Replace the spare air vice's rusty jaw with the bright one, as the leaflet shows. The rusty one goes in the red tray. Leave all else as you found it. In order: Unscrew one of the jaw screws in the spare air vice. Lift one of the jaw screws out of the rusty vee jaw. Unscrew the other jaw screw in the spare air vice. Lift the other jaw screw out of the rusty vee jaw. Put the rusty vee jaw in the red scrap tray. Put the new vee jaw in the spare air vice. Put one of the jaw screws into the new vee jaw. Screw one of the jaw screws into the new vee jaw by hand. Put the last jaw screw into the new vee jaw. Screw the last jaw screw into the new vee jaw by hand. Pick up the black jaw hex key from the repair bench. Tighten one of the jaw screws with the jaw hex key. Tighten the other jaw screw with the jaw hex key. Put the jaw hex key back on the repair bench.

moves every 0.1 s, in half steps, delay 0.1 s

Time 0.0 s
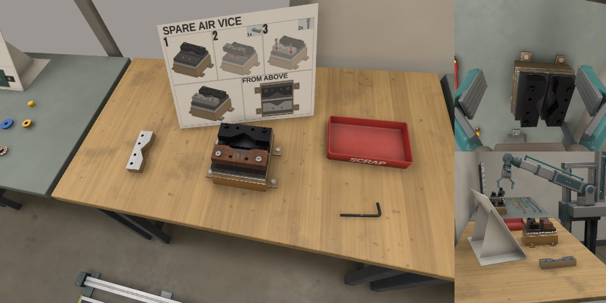C557 R664604340485598516503485599096e669557308

hold
B504500500
B514500500
B528501500
B541501500
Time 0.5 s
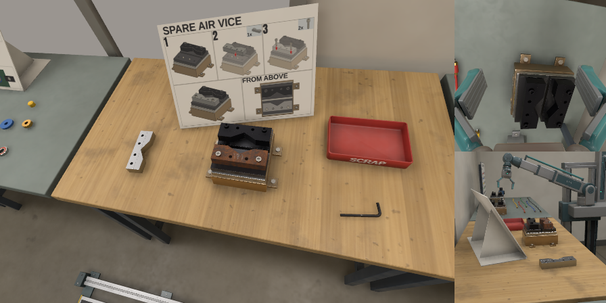C557 R661604340484598516503485599096e667557308

B552500500
B560501500
B564502500
B564501500
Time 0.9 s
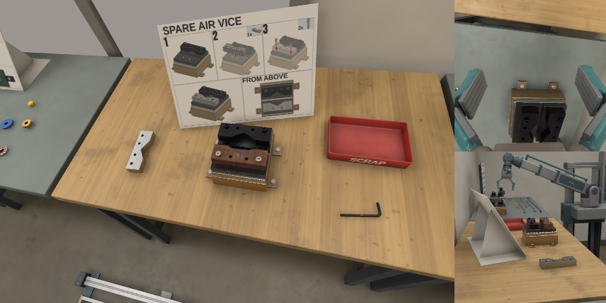C557 R639604345485598516503485599096e647557312

B560500500
B554501500
B545501500
B533500500
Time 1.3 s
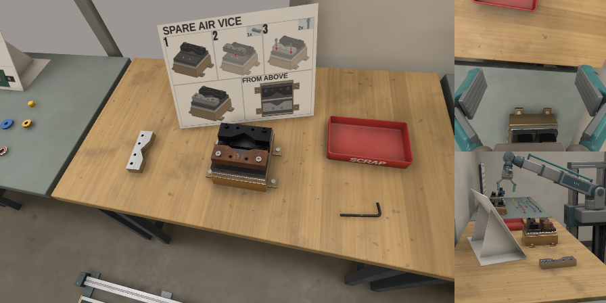C557 R614604350485598516503485599096e622557318

B519500500
hold
hold
hold
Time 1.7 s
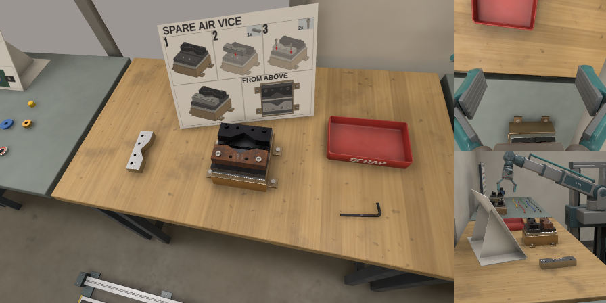C557 R607604351485598516503485599096e613557320

hold
hold
hold
R480500494502502501500
R456500489502504501500
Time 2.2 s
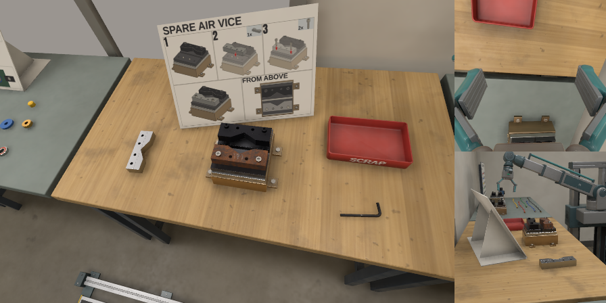C557 R608604352485598516503485599096e613557320

R422502480503508504500
R398502475504510505500
R376502470505512507500
R364502466505514507500
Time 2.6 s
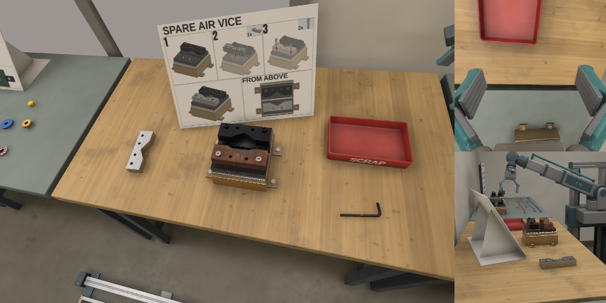C557 R596604349484597518507483598096e604558316

R359502463505514507500
R359502463505514507500
R357502462505514507500
R356502464504514509500
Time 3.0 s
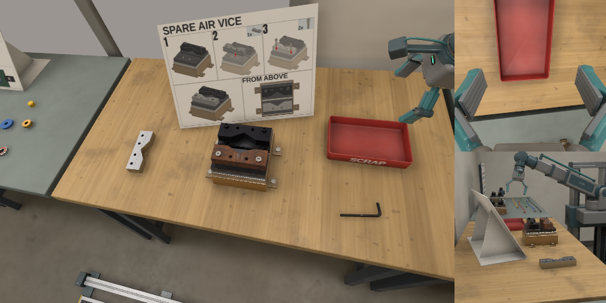C557 R569604343482596523517480596096e579560306

R356502464504514509500
R358502465504514509500
R359502463504512509500
R359504463506512510500
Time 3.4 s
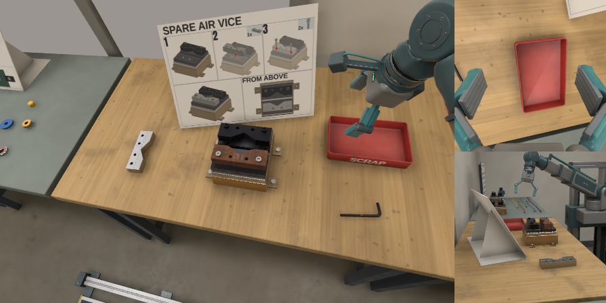C557 R547605337480594527525478594096e564561300

R359502463506512510500
R357502462504514509500
R356502464503514511500
R358502465503514511500
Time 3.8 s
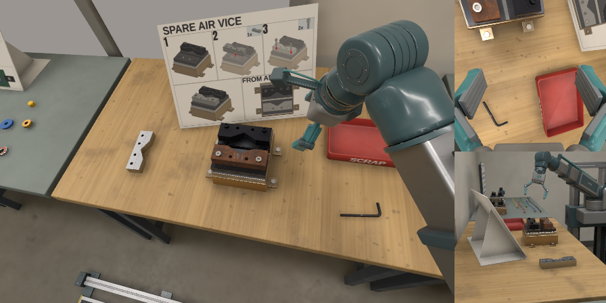C557 R522605331478592532534477591096e544562292

R369502466504512509500
R382502471504510509500
R406502476503508506500
R432502483502506505500
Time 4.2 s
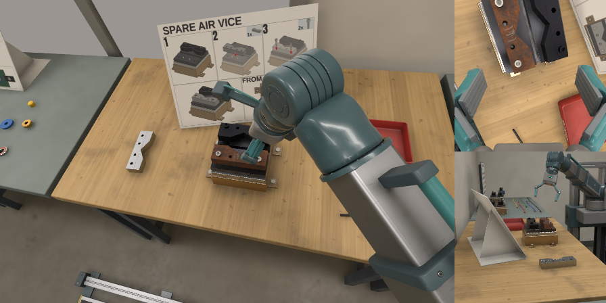C557 R498605326476590536542476587096e525563286

R463500490
hold
hold
hold
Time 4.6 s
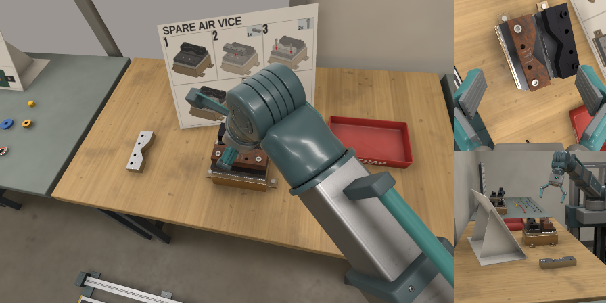C557 R489606324475589538545476586096e517564284

hold
hold
hold
R502500501
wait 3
R506508501493502496460
R516520504484504492460
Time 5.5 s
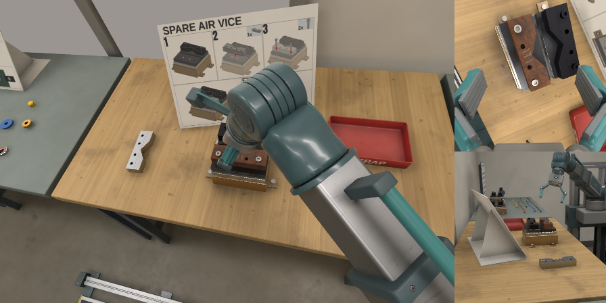C557 R489606324475589537545477586096e518564284

R529534506472508485460
R538546509462512478460
R545552509455516474460
R545558509454516472460
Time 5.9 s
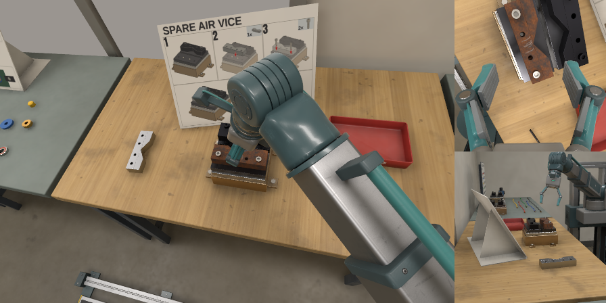C557 R494611325483595525547486587066e517565291

R537560508463512476473
R527560505473508482500
R514554503
R506544501
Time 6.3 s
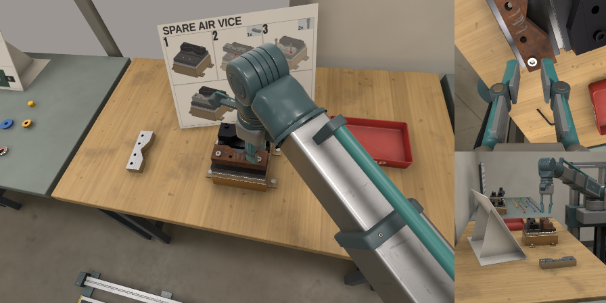C557 R500621326498600502553499585024e515571304

R502526501
R500512500500500500476
R500502500500498500500
R500500500500494500500
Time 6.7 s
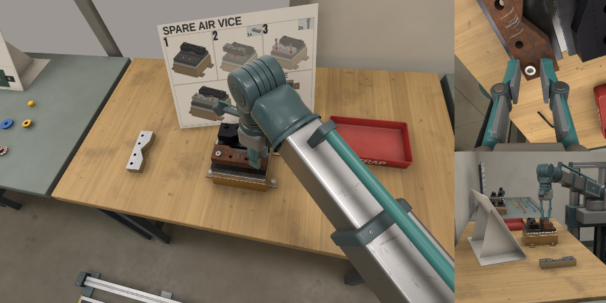C557 R501627326500600500554500584014e514576306

hold
hold
hold
R500500500500454500500
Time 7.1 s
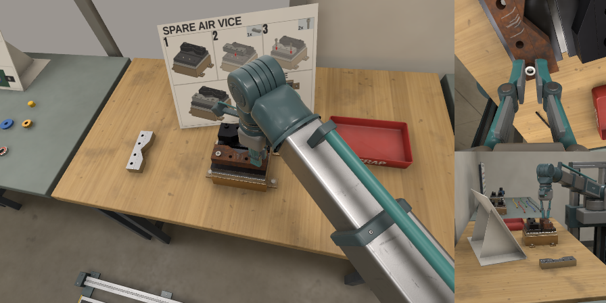C557 R501627326500600500552500586011e514576306

R500500500500408500500
R500500500500374500500
R500500500500366500500
R500500500500364500500
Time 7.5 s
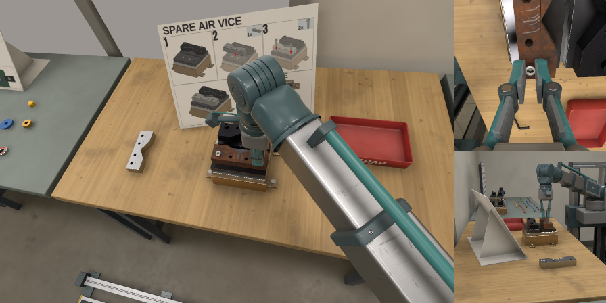C557 R501627326500600500511500599010e514576306

R500500500500364500500
R500500500500364500500
R500500500500364500500
R500500500500364500500
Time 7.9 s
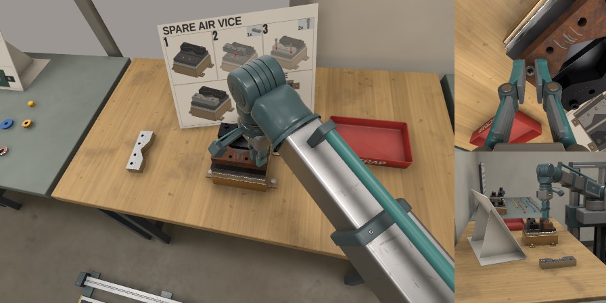C557 R501627326500600500435500576010e514576306

R500500500500364500500
R500500500500362500500
R500500500500362500500
R500500500500364500500
